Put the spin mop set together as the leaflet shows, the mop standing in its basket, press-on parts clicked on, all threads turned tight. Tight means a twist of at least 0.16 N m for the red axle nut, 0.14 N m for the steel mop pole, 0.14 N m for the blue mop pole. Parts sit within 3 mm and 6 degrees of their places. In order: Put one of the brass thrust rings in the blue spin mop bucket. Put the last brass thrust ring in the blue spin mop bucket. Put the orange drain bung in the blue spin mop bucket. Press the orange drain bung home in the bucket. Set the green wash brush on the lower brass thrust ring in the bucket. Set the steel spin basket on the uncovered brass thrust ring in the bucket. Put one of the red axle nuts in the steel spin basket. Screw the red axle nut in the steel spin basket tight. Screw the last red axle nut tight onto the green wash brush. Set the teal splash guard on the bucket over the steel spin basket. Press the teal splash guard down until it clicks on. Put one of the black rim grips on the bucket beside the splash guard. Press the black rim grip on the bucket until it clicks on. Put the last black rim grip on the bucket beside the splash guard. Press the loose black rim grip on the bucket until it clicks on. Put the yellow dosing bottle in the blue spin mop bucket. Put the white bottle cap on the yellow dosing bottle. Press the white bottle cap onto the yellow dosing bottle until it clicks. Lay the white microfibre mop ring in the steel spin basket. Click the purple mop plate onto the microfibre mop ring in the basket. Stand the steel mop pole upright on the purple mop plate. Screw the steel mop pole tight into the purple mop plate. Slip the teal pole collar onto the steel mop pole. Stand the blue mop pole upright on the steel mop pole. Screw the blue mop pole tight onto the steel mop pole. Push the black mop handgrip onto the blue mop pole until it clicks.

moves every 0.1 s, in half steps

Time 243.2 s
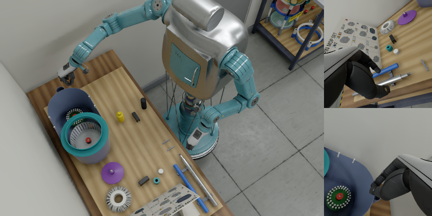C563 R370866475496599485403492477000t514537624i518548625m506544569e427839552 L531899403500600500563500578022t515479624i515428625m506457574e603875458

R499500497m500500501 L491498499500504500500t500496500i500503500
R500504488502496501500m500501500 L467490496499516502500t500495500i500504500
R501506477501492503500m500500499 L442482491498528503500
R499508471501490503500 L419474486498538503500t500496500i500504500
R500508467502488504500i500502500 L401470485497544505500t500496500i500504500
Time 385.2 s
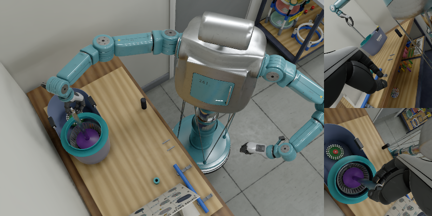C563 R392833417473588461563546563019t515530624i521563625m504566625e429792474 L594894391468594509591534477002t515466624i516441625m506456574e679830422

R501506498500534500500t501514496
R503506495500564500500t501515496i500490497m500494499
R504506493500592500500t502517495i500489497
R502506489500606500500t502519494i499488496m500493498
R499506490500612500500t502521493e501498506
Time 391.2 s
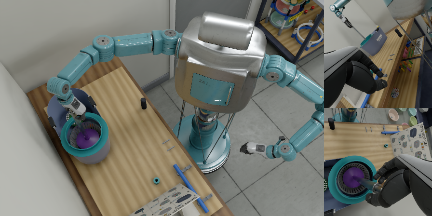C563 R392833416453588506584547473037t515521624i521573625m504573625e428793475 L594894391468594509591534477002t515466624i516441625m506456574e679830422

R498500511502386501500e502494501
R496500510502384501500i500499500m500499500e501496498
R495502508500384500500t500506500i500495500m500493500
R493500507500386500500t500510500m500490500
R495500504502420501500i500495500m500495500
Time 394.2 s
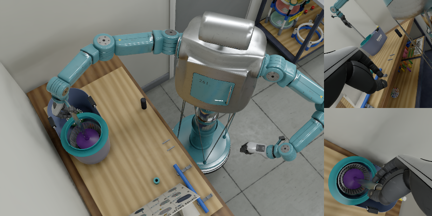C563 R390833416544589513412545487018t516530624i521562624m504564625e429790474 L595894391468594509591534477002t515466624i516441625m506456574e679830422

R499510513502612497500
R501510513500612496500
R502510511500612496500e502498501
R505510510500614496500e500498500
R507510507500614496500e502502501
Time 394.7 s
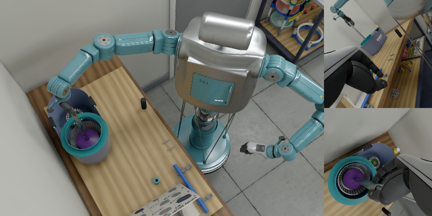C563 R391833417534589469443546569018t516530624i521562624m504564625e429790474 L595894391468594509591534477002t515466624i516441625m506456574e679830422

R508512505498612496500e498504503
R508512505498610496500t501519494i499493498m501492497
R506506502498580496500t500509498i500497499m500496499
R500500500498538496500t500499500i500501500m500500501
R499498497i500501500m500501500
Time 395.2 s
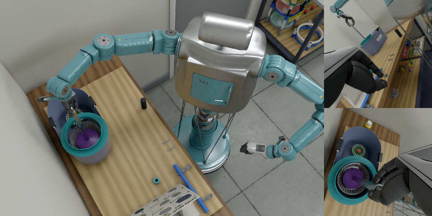C563 R391833417508588454499546589021t515528624i521563624m504565625e429790474 L594894391468594509591534477002t515466624i516441625m506456574e679830422

Rt501498500i500502500m500502500
Rt500498500i500502500m500503500
Rt500496500i500504500m500504500
Rt500494500i500507500m500506500
Ri500507501
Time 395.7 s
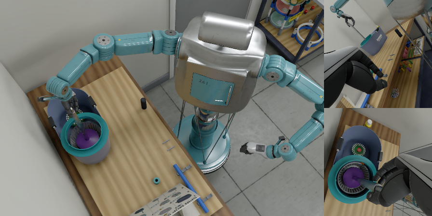C563 R391833417509588453499547588031t515523624i521569624m504570625e429790474 L594894391468594509591534477002t515466624i516441625m506456574e679830422

Rm500504500
Ri500503501
Rt500498500
Rt500494500i500505500m501505500
Rt500495501
hold
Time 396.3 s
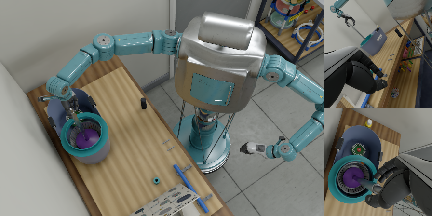C563 R391833417509588453499547588045t515517624i522576625m504577625e429790474 L594894391468594509591534477002t515466624i516441625m506456574e679830422

hold
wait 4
R518498502
R543494503
R558494501502496501500
R563496497502492501500
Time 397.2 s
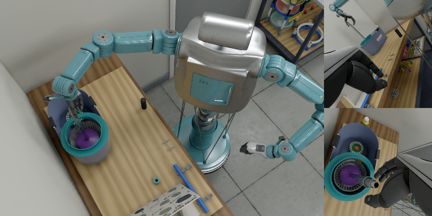C563 R398832417509588454498547588046t515516625i522577625m505578625e428791479 L594894391468594509591534477002t515466624i516441625m506456574e679830422

R563506483502480501500
R558520468503464502500
R551532454507452504500e508492469
R541536446506444506500e510492459
R536538443506442506500
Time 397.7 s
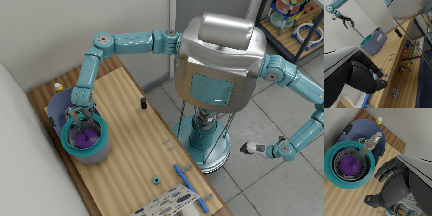C563 R413838409520590462466542584046t515516625i522577625m505578625e429790475 L594894391468594509591534477002t515466624i516441625m506456574e679830422

R535540444506440506500
R534540446506440506500
R534540446506440506500
R533540448504442505500
R533542452503442507500
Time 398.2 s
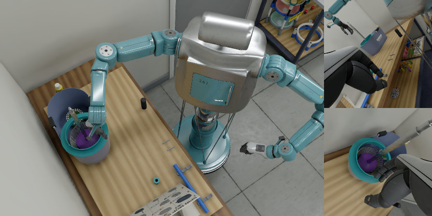C563 R423849395531593482424535555046t515516625i522577625m505578625e432792462 L594894391468594509591534477002t515466624i516441625m506456574e679830422

R533542455500442507500
R532544457500440507500e513506473
R533544459498440506500
R534544462498440506500
R531546465498442506500
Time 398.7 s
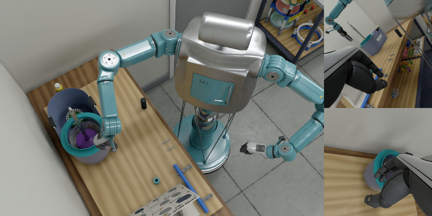C563 R432861384530595500405530506046t515516625i522577625m505578625e436796455 L594894391468594509591534477002t515466624i516441625m506456574e679830422

R530546467497442505500
R531546470495440504500
R530546472495440504500
R530548472495442504500e505518489
R530548472495442504500e507516485
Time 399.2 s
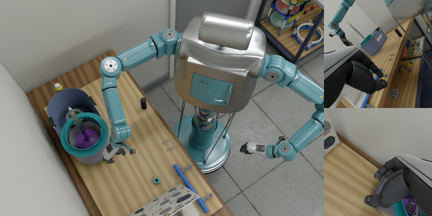C563 R440874376522597512415525454046t515516625i522577625m505578625e437801452 L594894391468594509591534477002t515466624i516441625m506456574e679830422

R533548471495440504500
R534550472495440504500
R540556474494442506500
R549564474491442506500
R560576476491444506500
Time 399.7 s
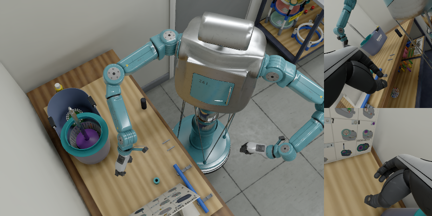C563 R450889369509598516451518414046t515516625i522577625m505578625e439809448 L594894391468594509591534477002t515466624i516441625m506456574e679830422

R571588478490450505500e528544471
R577592483488460504500
R581592488486470503500
R581592495486482503500
R581588499486490503500
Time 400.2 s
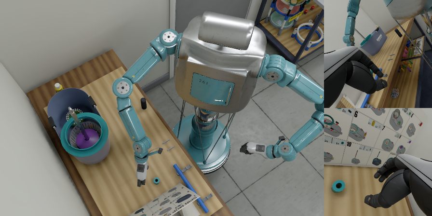C563 R470913365500600507482507402046t515516625i522577625m505578625e448823441 L594894391468594509591534477002t515466624i516441625m506456574e679830422

R573576501487498501500
R558560501488502500500
R535536501
R513514501
hold
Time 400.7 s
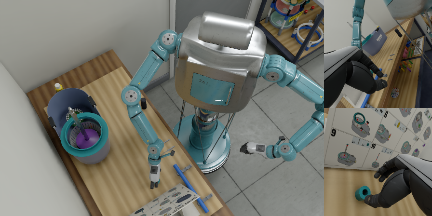C563 R483926365500600500483500401046t515516625i522577625m505578625e456836440 L594894391468594509591534477002t515466624i516441625m506456574e679830422

hold
hold
hold
R501520503e507508497
R500540507e515520498
R501544506
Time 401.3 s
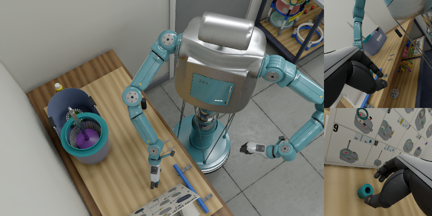C563 R483930366500600500483500401046t515516625i522577625m505578625e457838440 L594894391468594509591534477002t515466624i516441625m506456574e679830422

R501536503t500502500i500499500m500498500
R501532503
R502528501
R500520500
hold
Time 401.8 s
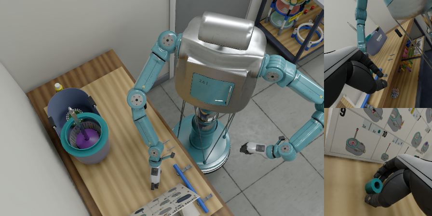C563 R483938366500600500483500401043t516518625i521576625m505576625e462844440 L594894391468594509591534477002t515466624i516441625m506456574e679830422

hold
hold
Rt500505500i500495500m500496501
hold
Rt500505500i500495500m500495500
Rt500505500i500495500m500494500
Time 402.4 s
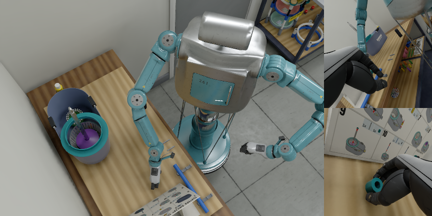C563 R483938366500600500483500401034t516523625i521571625m505572626e462844440 L594894391468594509591534477002t515466624i516441625m506456574e679830422

Rt499505500i500495500m500494500
Rt499505500i500495500m500495500
Rt500500499i499500500m500494500
Rt501505498i499497499m500498499
Rt501510498i499495499
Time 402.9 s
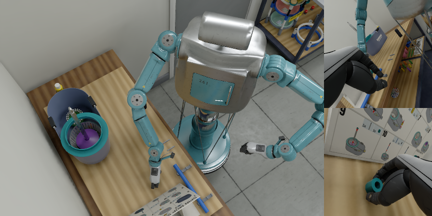C563 R483938366500600500483500401029t515523624i521569625m505567626e462844440 L594894391468594509591534477002t515466624i516441625m506456574e679830422

Rt501512498
Rt500509499
Rt500507499m500497499
hold
hold
